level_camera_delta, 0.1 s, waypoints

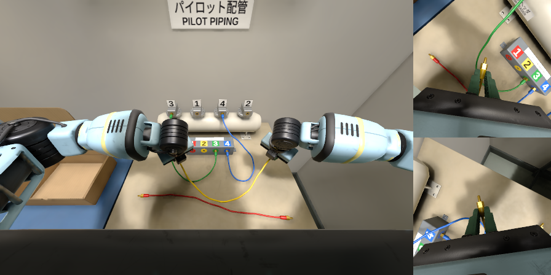R 279 475 337, 25 93 28, 66 5 -75, 12. L -119 448 311, -18 93 33, 82 -5 57, 12. Base. Head 0 47. Camera 610, 0 73 68, 100 0 0

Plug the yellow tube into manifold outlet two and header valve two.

R485483539501473501488 L540492515501524499488 B500500500 E497500
